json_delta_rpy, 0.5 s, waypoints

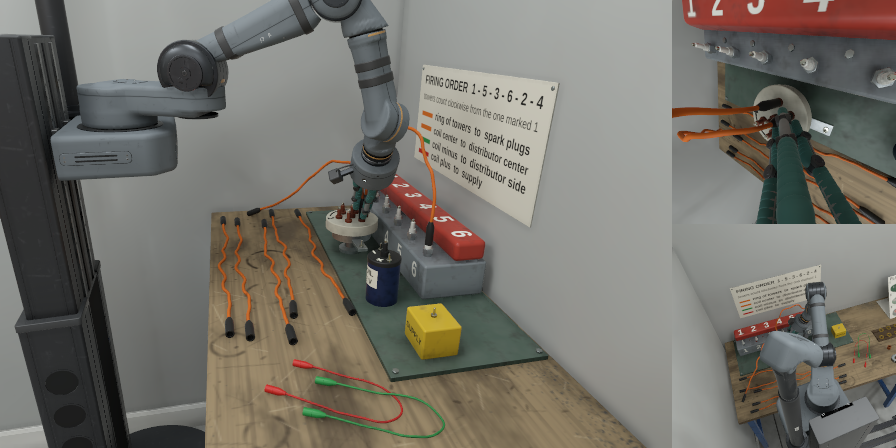R 572 -6 138, 12 58 -81, 76 -57 -30, 20. Base. Camera 174 -991 515, 30 88 -37, 95 -31 3

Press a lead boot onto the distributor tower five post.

{"arm": {"position": {"x": -0.5, "y": -0.7, "z": -2.0}, "rotation": {"roll": -1.0, "pitch": 0.4, "yaw": 0.1}, "grip": 0.27}}
